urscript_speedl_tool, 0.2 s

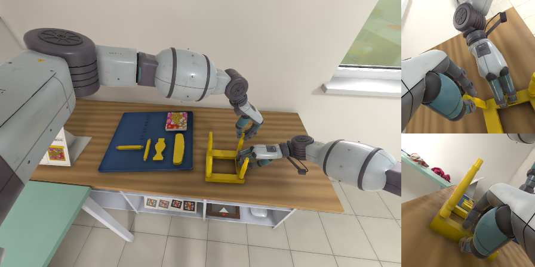R 198 649 428, -57 82 4, -82 -57 4, 18, tips 21 39 153, 30 77 154, 6 78 155. L 183 526 500, -18 98 -2, -97 -18 -15, 2, tips 22 -46 153, 34 -71 154, 9 -66 154. Base. Head 6 46. Camera 684, 0 72 69, 100 0 0

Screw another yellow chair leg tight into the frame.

speedl(in_tool([0.000, 0.000, 0.000, 0.00, 0.00, 0.00]), a=5) # right
rq_move(216) # right
set_thumb([0.000, 0.000, 0.000]) # right
set_index([0.000, 0.000, 0.000]) # right
set_middle([0.000, 0.000, 0.000]) # right
speedl(in_tool([0.001, -0.002, 0.000, 0.02, -0.22, 1.30]), a=5) # left
rq_move(255) # left
set_thumb([0.000, 0.000, 0.000]) # left
set_index([0.000, 0.000, 0.000]) # left
set_middle([0.000, 0.000, 0.000]) # left
set_base([0.000, 0.000, 0.00])
set_head([0.00, 0.00])
